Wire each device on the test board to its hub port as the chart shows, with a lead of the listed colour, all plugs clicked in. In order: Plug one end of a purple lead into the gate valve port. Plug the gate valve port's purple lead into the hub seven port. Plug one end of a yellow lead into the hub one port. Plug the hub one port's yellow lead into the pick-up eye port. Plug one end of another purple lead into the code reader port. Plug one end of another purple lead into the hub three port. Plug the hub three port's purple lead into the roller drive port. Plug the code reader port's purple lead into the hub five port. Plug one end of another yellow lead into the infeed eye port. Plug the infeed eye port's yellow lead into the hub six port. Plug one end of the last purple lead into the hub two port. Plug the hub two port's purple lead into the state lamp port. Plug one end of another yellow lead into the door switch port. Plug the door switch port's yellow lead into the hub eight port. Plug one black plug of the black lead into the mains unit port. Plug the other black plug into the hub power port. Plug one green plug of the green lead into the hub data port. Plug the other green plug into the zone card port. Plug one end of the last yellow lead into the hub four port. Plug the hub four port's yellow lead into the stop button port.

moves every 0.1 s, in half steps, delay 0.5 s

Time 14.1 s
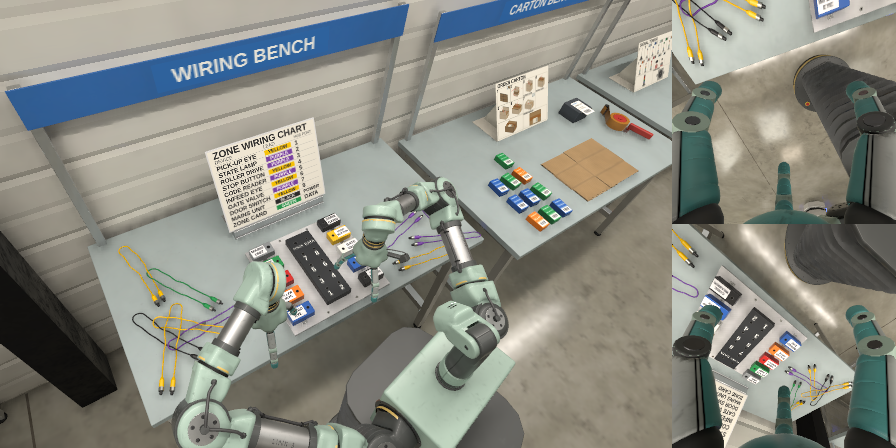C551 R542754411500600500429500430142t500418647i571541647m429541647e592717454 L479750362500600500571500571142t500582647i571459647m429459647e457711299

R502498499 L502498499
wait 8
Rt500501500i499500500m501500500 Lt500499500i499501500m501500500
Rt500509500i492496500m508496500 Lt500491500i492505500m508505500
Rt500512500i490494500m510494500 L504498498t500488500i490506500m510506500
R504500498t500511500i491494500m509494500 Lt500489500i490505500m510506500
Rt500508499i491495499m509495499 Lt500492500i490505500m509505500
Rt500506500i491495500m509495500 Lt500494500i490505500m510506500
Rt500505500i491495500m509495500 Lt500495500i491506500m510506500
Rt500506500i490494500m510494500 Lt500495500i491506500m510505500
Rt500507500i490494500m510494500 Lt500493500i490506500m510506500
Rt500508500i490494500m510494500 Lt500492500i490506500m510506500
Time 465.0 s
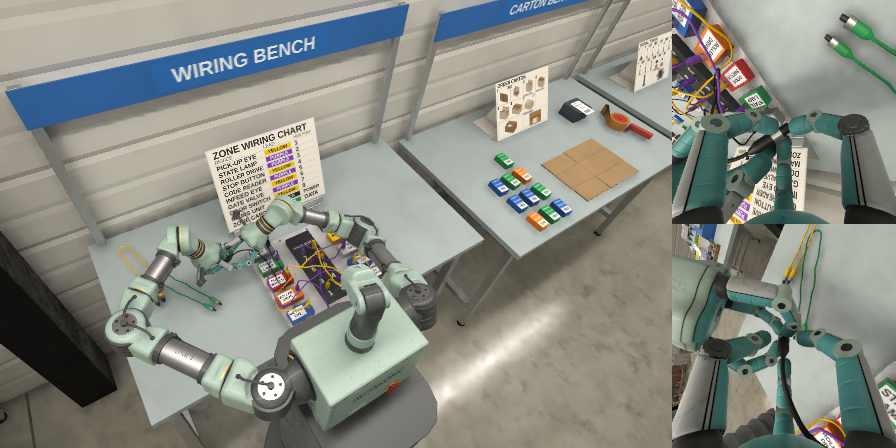C551 R439791443432563462553578533034t500475646i522512646m479513646e546776464 L434797440538590524424545453014t500514631i513492631m487492631e399745356

Rt500504500i496498500m504498500
Rt500504500i496498500m504498500
Rt500504500i496498500m504497500
Rt500504500i496498500m504497500
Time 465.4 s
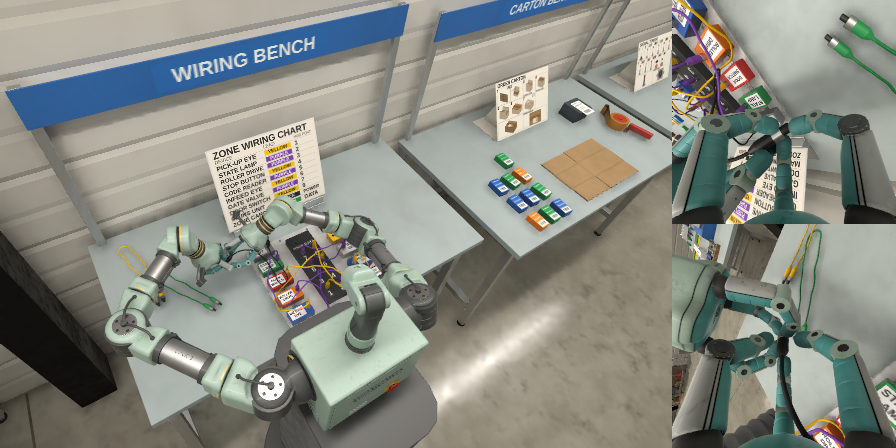C551 R439791443432563462553578533026t500479646i518511646m482510646e546776464 L434797440538590524424545453014t500514631i513492631m487492631e399745356

Rt500499500i496497500m504497500
Rt500499500i496497500m501500500
Rt500504498i496498498m505497497 Li484503490
Rt500512495i488494492m513493492 Lm515503490
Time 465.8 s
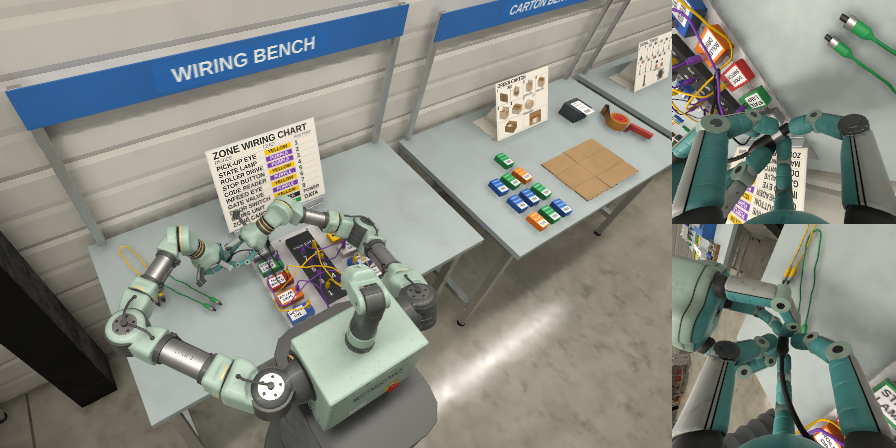C551 R439791443432563462553578533017t500483646i514509646m486508647e546776464 L434797440538590524424545453014t500514631i513492631m487492631e399745356

Rt500514494i485492490m516491490 Li485503490
hold
hold
hold
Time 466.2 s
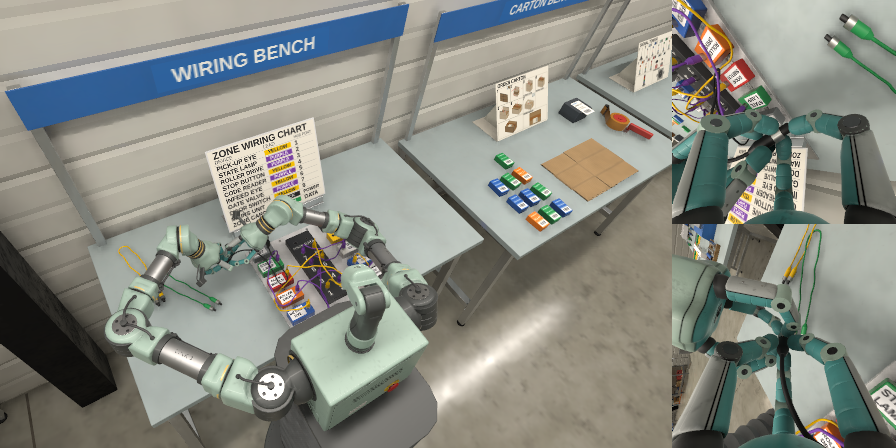C551 R439791443432563462553578533012t500484647i511506647m488506647e546776464 L434797440538590524424545453014t500514631i513492631m487492631e399745356

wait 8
R504496500
hold
hold
Lt500499499i492502495m508502495
Lt500500501i499500500m501500500
Lt500502500i501499500m499499500
Lt500503500i502499500m498499500
Lt500504500i503498500m497498500
Lt500505500i505498500m496498500
Lt500505501m496498501
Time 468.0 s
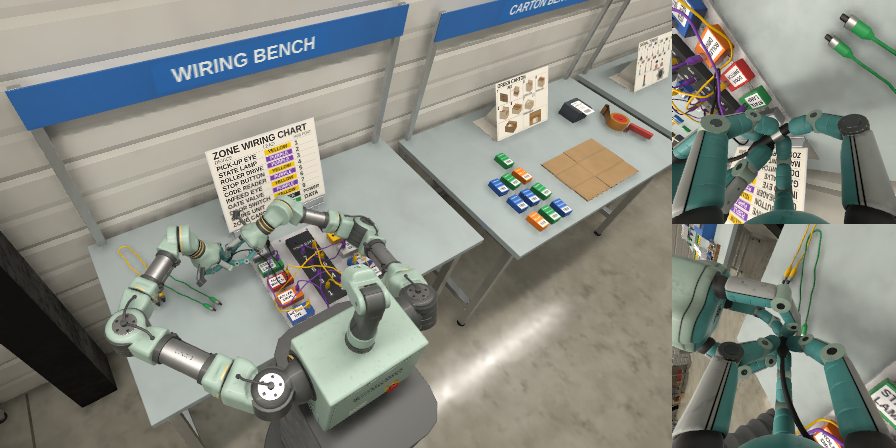C551 R439791443432563462553578533009t500486646i510506646m490506646e546776464 L434797440538590524424545453014t500514631i513492631m487492631e400745356

hold
Lt500502501i502499501
hold
hold
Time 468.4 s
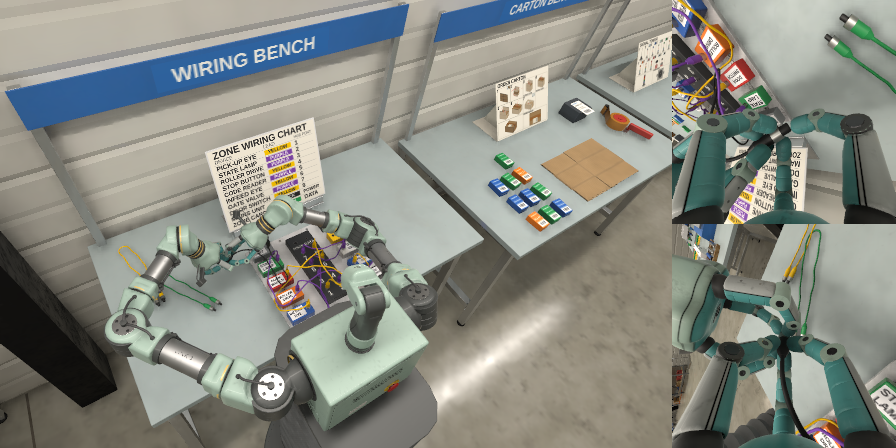C551 R439791443432563462553578533009t500486646i510506646m490506646e546776464 L434797440538590524424545453021t500518631i516490632m484490632e399745356

Rt500512494i487491492m515492491
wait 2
L498496496
L492492492
R509492501 L482498484496500506500
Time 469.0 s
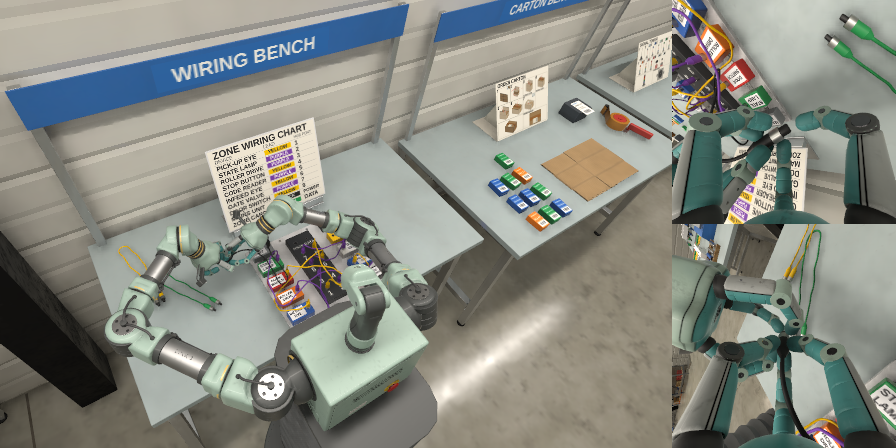C551 R439790443432563462553578533009t500486646i510506646m490506646e546776464 L434797440538589524424545453029t500523632i520489633m480489632e399745356

R518486508499502498500 L473508470492498512500
R535480522495508489500 L467538457483498527500t500508500i507496500m493496500
R557478539491520473500 L466576445472498542500t500512505i514492509m486492509
R578482558485534454500 L473602440466498553500t500518513i514492512m485492512
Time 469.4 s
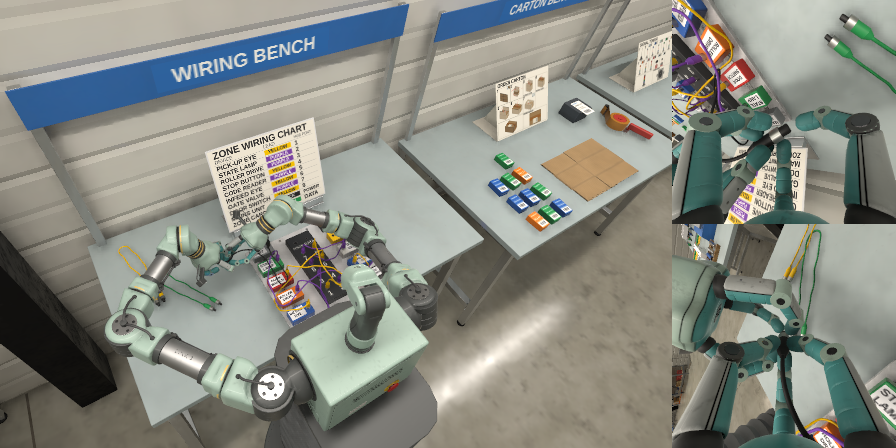C551 R439791443432563462553578533009t500487646i510506646m490507646e546776464 L434797440538589524424545453029t500523632i520489633m480489632e399745355

R596488575482552436500 L479608444464496554500t500515513i512493511m488493511
R605494586479566424500t500514493i485491490m517491490 L486588456472496546500i507495506m492496506
R609498591482576421500t500515492i483490489m519489488 L490556472481498532500
R611500595487582421500t500517491i481489487m520488486 L495528483i502499501
